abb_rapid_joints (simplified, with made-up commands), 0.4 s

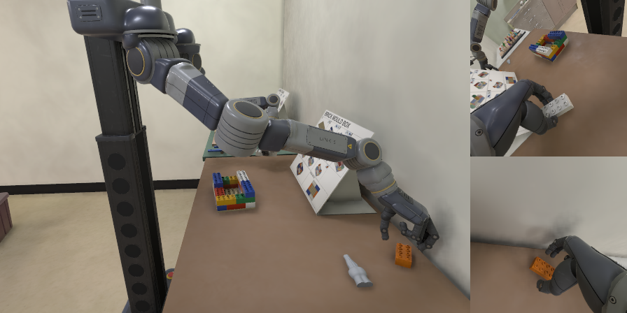R joints 34 63 -88 42 38 -46 56, 679 -348 49, 0 0 -100, 88 -47 0, 58, tips 15 10 124, 24 83 125, 7 84 125, -10 40 66, -22 39 59. L joints 66 43 -68 74 75 -101 -100, 408 295 76, 0 1 -100, 21 98 1, 27, tips 15 -25 124, 24 -67 126, 7 -67 125, -10 -42 56, -22 -41 51. Torso joints 638. Base. Camera 293 -917 465, -2 95 -32, 100 1 -3
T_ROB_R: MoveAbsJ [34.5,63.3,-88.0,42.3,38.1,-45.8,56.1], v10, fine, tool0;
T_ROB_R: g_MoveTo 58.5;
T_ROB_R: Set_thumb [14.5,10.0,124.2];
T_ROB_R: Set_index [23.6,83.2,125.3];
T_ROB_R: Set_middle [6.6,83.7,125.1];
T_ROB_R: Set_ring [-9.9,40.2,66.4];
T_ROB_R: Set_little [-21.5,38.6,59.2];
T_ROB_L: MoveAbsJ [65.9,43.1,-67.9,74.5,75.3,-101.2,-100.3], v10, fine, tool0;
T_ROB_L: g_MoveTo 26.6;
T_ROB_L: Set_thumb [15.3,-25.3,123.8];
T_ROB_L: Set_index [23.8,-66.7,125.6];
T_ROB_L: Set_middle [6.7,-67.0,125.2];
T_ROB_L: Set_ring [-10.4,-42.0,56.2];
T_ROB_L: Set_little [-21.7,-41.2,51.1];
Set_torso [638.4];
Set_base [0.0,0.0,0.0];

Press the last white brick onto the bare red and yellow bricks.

T_ROB_R: MoveAbsJ [34.5,63.4,-88.0,42.3,38.2,-45.9,56.1], v10, fine, tool0;
T_ROB_R: g_MoveTo 58.3;
T_ROB_R: Set_thumb [14.5,9.9,124.2];
T_ROB_R: Set_index [23.6,83.4,125.3];
T_ROB_R: Set_middle [6.5,83.8,125.1];
T_ROB_R: Set_ring [-10.0,40.2,66.6];
T_ROB_R: Set_little [-20.9,38.8,58.3];
T_ROB_L: MoveAbsJ [65.9,45.0,-79.1,88.6,81.2,-101.4,-94.3], v300, fine, tool0;
T_ROB_L: g_MoveTo 11.6;
T_ROB_L: Set_thumb [17.3,-43.3,118.8];
T_ROB_L: Set_index [22.5,-57.4,123.3];
T_ROB_L: Set_middle [6.3,-59.7,122.8];
T_ROB_L: Set_ring [-10.4,-43.0,55.2];
T_ROB_L: Set_little [-21.7,-42.2,51.1];
